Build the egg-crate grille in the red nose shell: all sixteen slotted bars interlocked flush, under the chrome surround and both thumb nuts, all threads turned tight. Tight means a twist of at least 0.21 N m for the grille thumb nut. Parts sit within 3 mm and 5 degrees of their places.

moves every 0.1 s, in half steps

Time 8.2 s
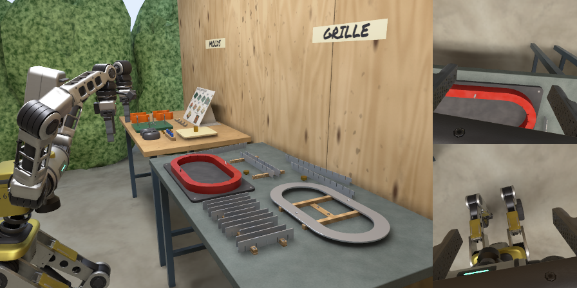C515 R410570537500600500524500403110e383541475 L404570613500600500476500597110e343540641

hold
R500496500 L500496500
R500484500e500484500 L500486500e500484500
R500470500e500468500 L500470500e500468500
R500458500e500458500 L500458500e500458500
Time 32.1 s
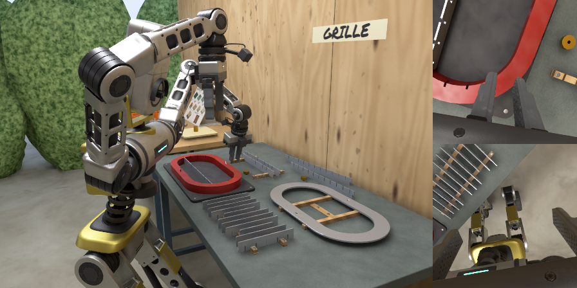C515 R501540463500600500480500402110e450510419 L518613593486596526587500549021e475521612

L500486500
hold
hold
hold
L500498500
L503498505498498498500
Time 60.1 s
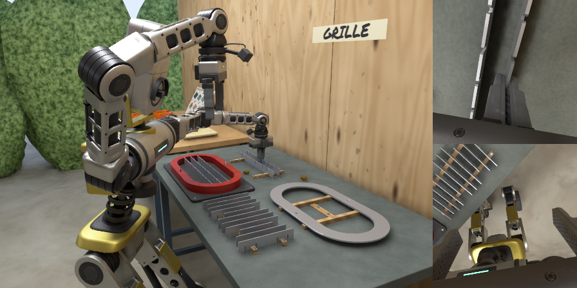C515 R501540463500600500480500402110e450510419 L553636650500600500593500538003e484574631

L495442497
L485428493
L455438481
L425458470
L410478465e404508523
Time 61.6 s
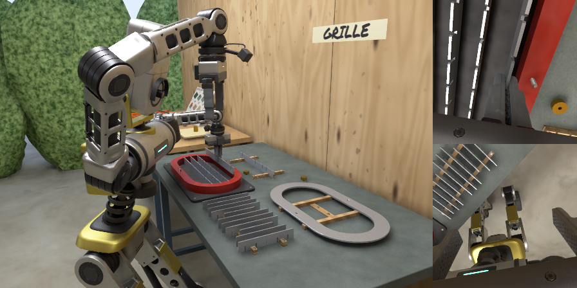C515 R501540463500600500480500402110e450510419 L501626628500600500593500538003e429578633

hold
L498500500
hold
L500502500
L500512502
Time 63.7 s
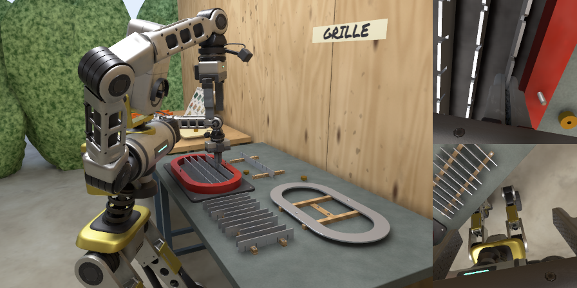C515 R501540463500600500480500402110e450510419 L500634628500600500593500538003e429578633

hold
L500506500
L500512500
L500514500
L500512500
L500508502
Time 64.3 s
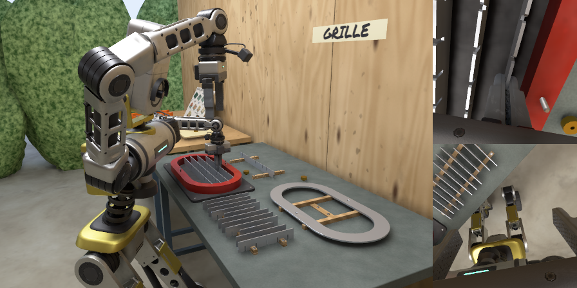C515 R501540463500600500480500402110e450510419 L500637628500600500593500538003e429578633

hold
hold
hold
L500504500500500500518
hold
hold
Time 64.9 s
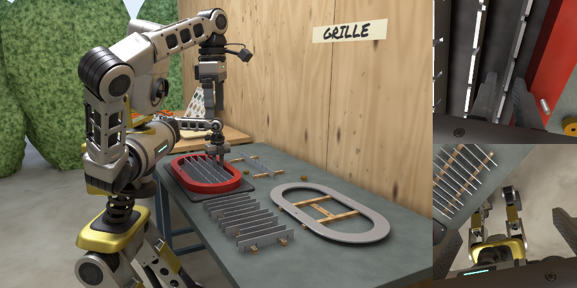C515 R501540463500600500480500402110e450510419 L500637628500600500593500538021e429578633

hold
L500490500
L500474500
L505456503e506504501
L515440507
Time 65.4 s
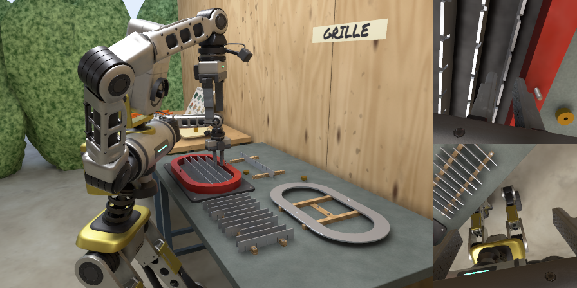C515 R501540463500600500480500402110e450510419 L501630629500600500593500538021e429578633

L542448516
L572472527
L594490538
L600498539
L600500539e597494506
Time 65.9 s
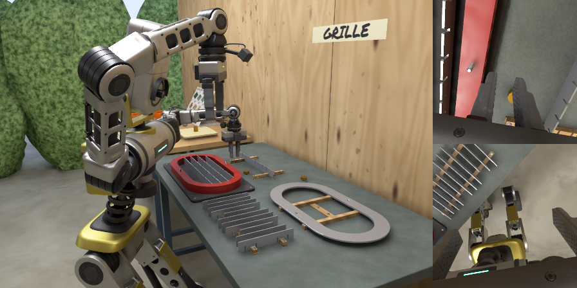C515 R501540463500600500480500402110e450510419 L523624637499600500593501538021e449575637

L600502539
L596506538
L588516537
L569524530
L541528518
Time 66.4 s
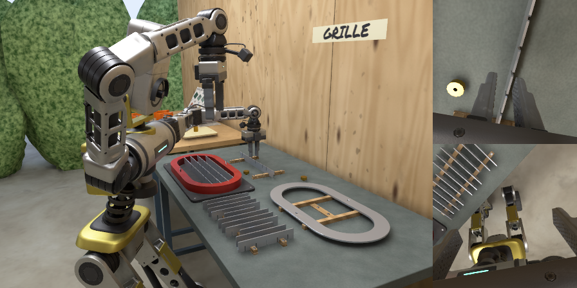C515 R501540463500600500480500402110e450510419 L545628646499600500593501538021e473573635

L519522508
L505512503
hold
hold
hold
L500516502
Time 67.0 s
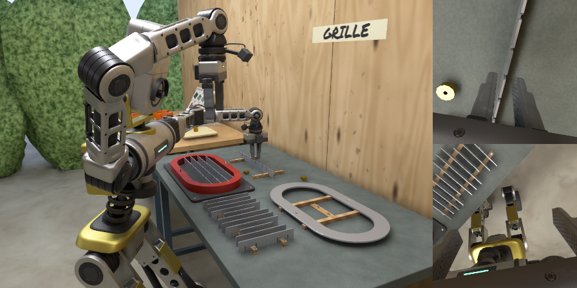C515 R501540463500600500480500402110e450510419 L546630646500600500593500538021e475573635

L500534502
L500538500
L500532500
L500518500
L500506500
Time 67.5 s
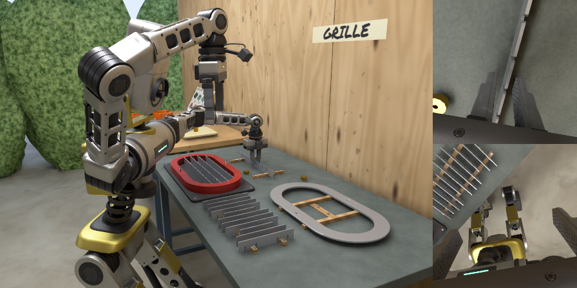C515 R501540463500600500480500402110e450510419 L546638647500600500593500538021e476574634

hold
L500500500500500500479
hold
hold
hold
L500498500
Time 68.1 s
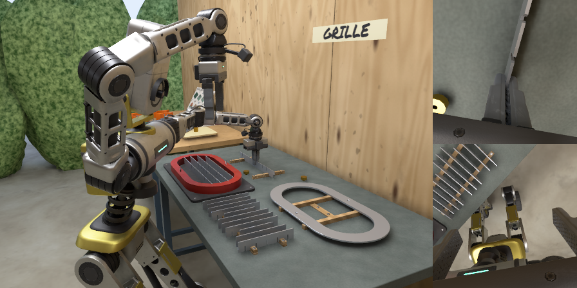C515 R501540463500600500480500402110e450510419 L546638647500600500593500538002e476574634

L500484500
L500468500
L500446500
L500430500
L500424500
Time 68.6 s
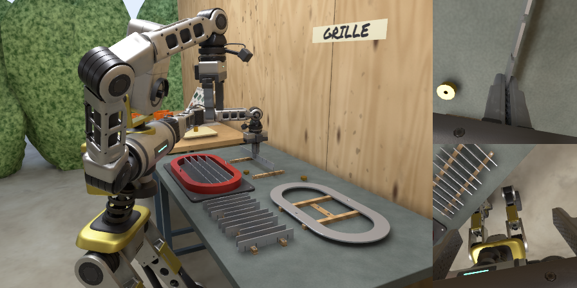C515 R501540463500600500480500402110e450510419 L546627647500600500593500538003e475573635

L500428500
L500444500
L500464500
L500482500
hold
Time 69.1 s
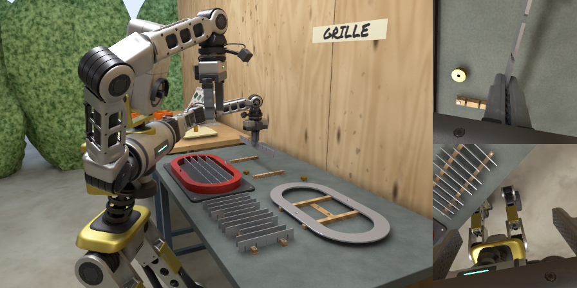C515 R501540463500600500480500402110e450510419 L546614647500600500593500538003e476572634

hold
hold
B500500504
B500500515
L500500500 B500500531
L498500502 B500500547
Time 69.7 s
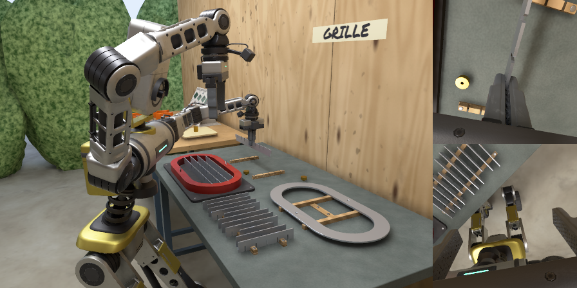C515 R503540466500600500484500401110e454510420 L540614652500600500591500542003e471572636

R500500502 L497500503 B500500559
R500500502 B500500566
B500500568
B500500567
R500500500 B500500561
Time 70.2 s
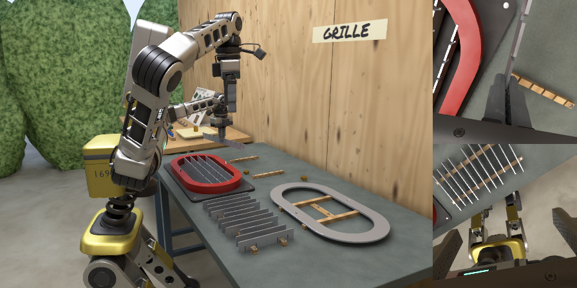C515 R512540486500600500509500400110e475510429 L502614674500600500578500563003e439572642

B500500551
B500500538
B500500523
R500500498 L502498498 B499500505
L505498497 B493500487
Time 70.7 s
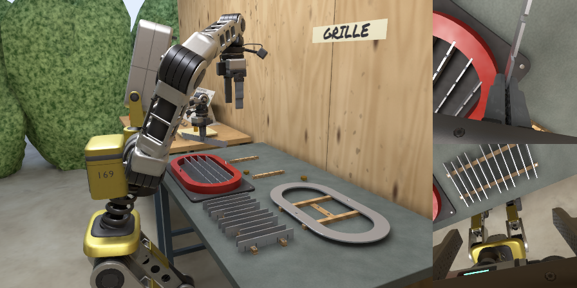C515 R514540496500600500521500402110e485510435 L482615682500600500570500572003e423572642

B484500470
R497498495 L500498498 B474501455
B467502443
B464502436
R498500500 L500500500 B463502433
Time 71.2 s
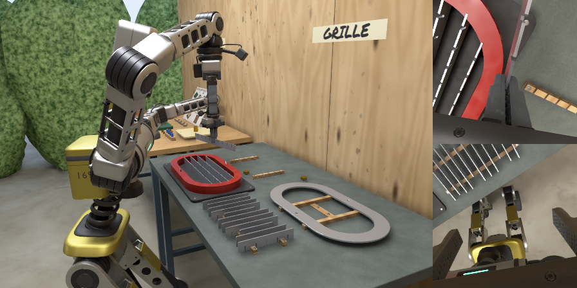C515 R496540479500600500503500400110e457510424 L498614668500600500581500558003e433572640

B464502435
B467502441
B473502452
B482501467
B492500484
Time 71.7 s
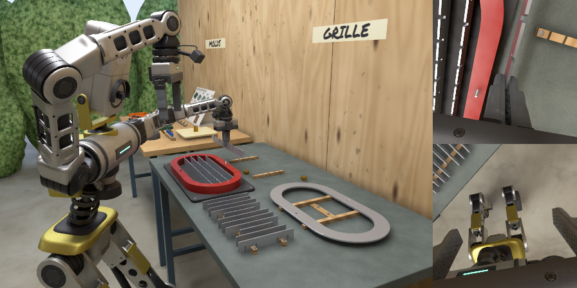C515 R472539465500600500483500401110e422510419 L512614650500600500591500541003e443572635

R506502501 L500500502
hold
hold
hold
L486500489
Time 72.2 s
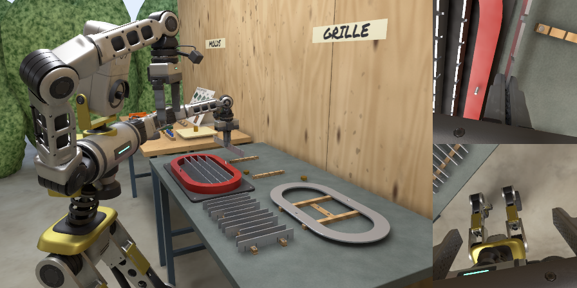C515 R472540464500600500483500402110e422510419 L512614649500600500592500540003e443572635

L470504477
L453506465
L437508453
L427510444500502500500
L422510439
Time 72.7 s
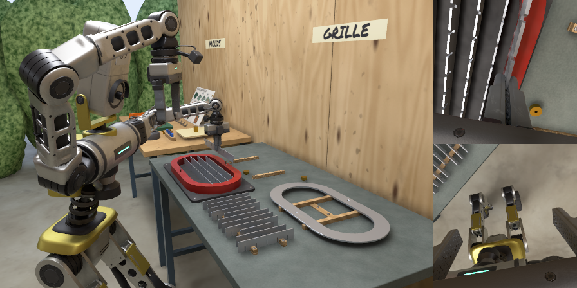C515 R472540464500600500483500402110e422510419 L498616639500600501592499540003e427573638

L420510438498502502500
L420512438e425516495
L420512438498502502500
L422514439
L427522444
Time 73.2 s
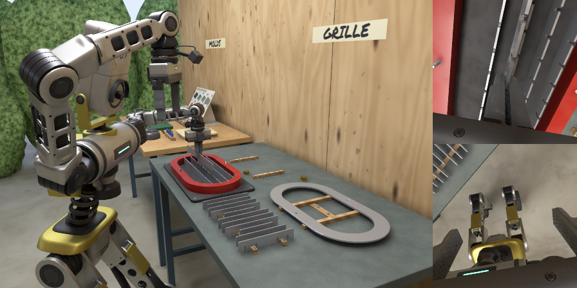C515 R472540464500600500483500402110e422510419 L477620622500600500592499538003e407576636

L437528453
L460528468
L479526483
L493516494500502500500
L498504500500502500500
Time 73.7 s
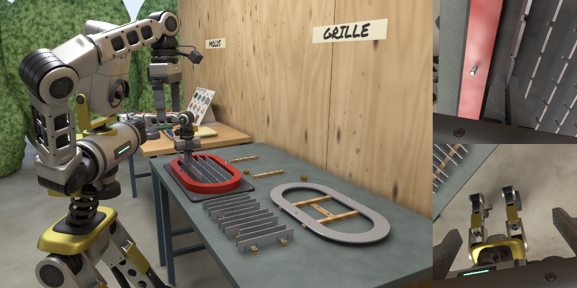C515 R472540464500600500483500402110e422510419 L467626614500600500593500538003e398576633

hold
hold
L500514500e498506500
L500526502e496504499
L500524502e496504499
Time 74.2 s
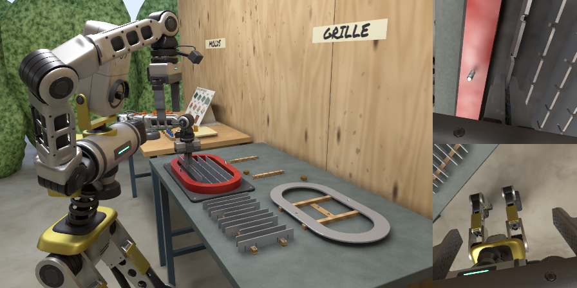C515 R472540464500600500483500402110e422510419 L467630615500600500593500538003e398577633

L498518500
L500514500
L500510500
hold
L502502500
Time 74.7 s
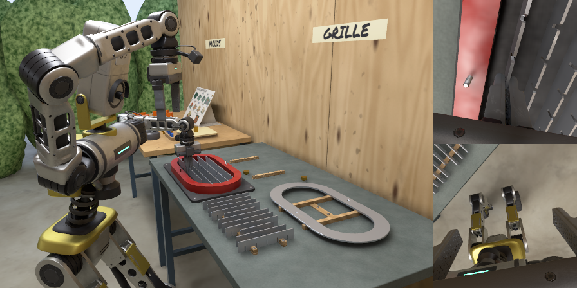C515 R472540464500600500483500402110e422510419 L467633615500600500593500538003e397577633

L502502502
L502500502
L502500502
hold
L500502502
L500502500
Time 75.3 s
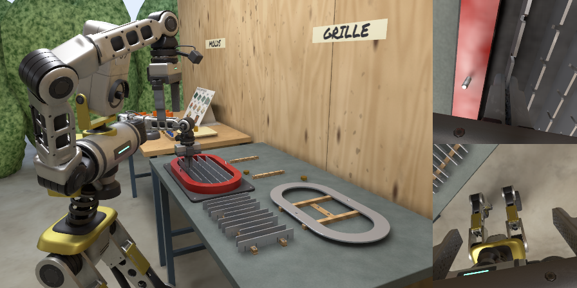C515 R472540464500600500483500402110e422510419 L467633615500600500593500538003e398577633

L498504500
L498504500
hold
hold
L500506500
L500512500
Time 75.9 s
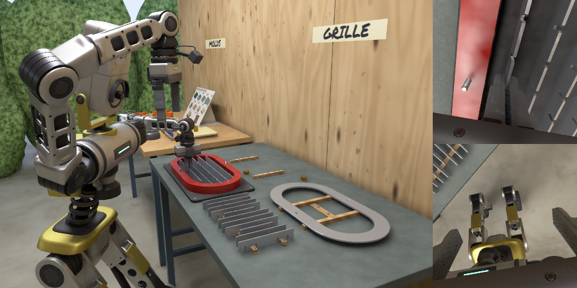C515 R472540464500600500483500402110e422510419 L467634615500600500593500538003e397577633

L500514500
L500512500
L500508500
L500504500
hold
hold
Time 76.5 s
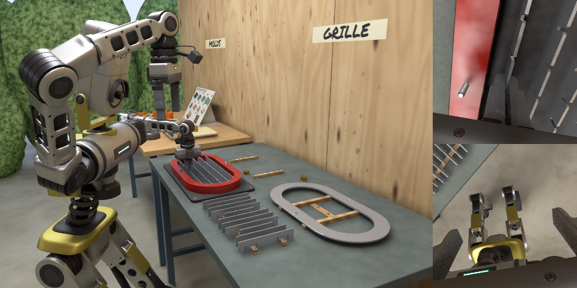C515 R472540464500600500483500402110e422510419 L467636615500600500593500538003e398576633

R502516492 L500506500500500500518
R502536482 L500502500
R503558468 L500486500
R502574457e503544441 L500466498500502500500
R499586449e500550436 L509448488500508500500
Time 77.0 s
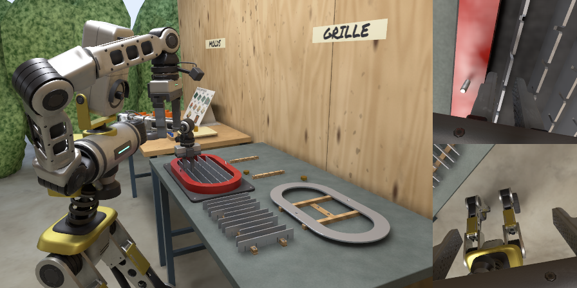C515 R472552458500600500483500402110e422516410 L467633615500600500593500537021e398577633

R500592447e493548441 L520442476500516500500
R499594449 L529458464500526500500
R498594448e497564442 L535480457500532500500
R496592448 L540494452500534500500
R494592447 L540500450500534500500
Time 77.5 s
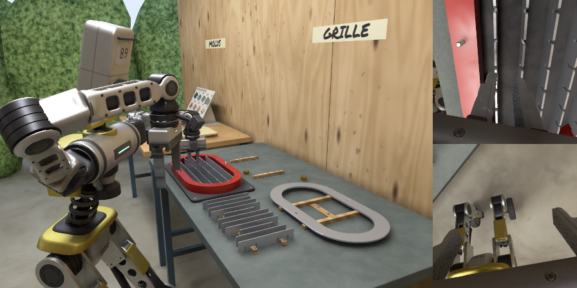C515 R472577444500600500483500402110e420532394 L475624605500600500599500514021e411575637

R491592449 L538502449500536500500
R491592449 L538500449500536500500
R491588451 L539500447500536500500
R489578457 L537500447500534500500
R491558467 L535500446500534500500
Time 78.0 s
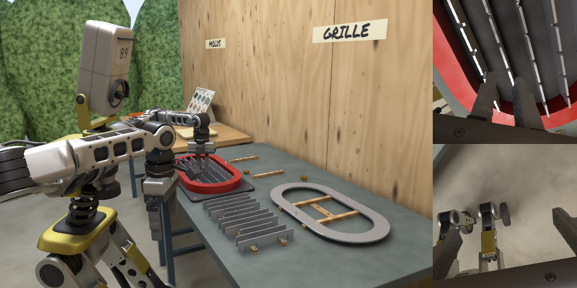C515 R470601430500600500483500402110e414549384 L486624591500600501598500480021e431573637

R495538478 L535500446498534500500
R498518489 L537500447498536500500
L535500446500536500500
R500500500 L535500444500534500500
L533500444500534500500
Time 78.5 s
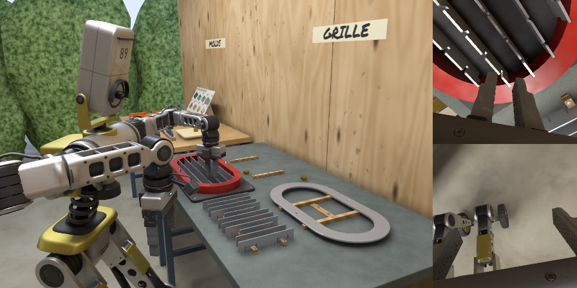C515 R469607427500600500483500402110e412553383 L495624576500600501586501449021e451572632

L534500442500536500500e562490469
L534500442498536500500e561488465
L532500442498534500500
L529500443500534498500
L530500441500534498500
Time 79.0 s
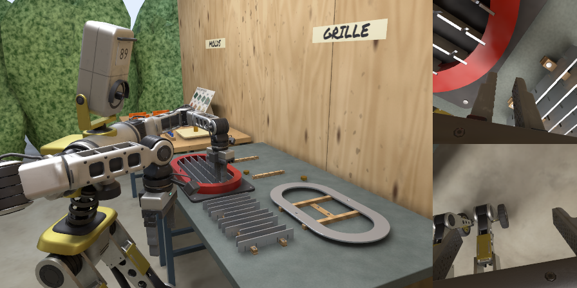C515 R469607427500600500483500402110e412553383 L504624560500600500564501423021e468570622

L530502441500534500500
L529508443500534500500
L527516447498532500500
L519524461498524500500
L511526480500512500500
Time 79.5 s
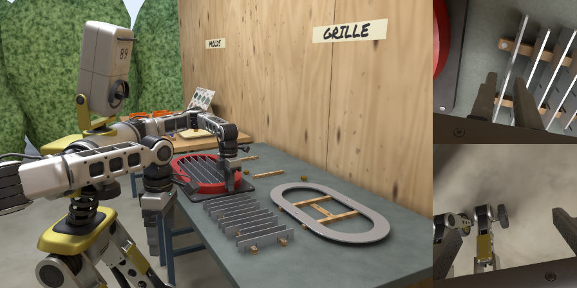C515 R469607427500600500483500402110e412553383 L511628546499600500539501408021e480571610

L504516493
hold
hold
L500500502
hold
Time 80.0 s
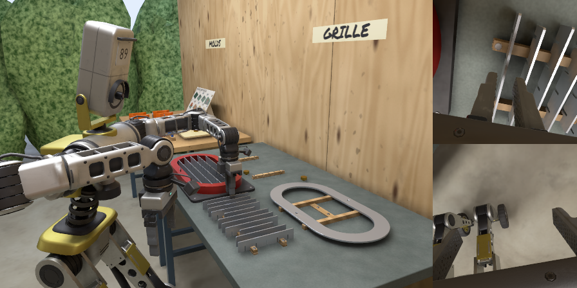C515 R469607427500600500483500402110e412553383 L512630545500600500538501408021e481572609

hold
L500518500
L500534502
L500536502
L500530502
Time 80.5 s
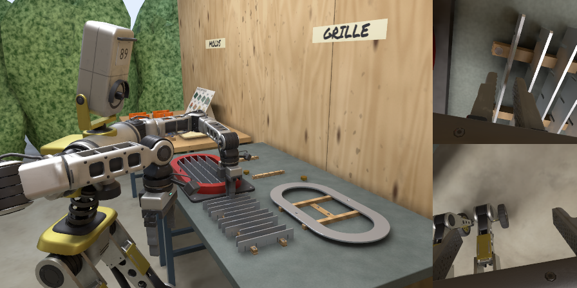C515 R469607427500600500483500402110e412553383 L512635545499600501538501408021e481574610

L500518500
hold
hold
L498500500500502500479
hold
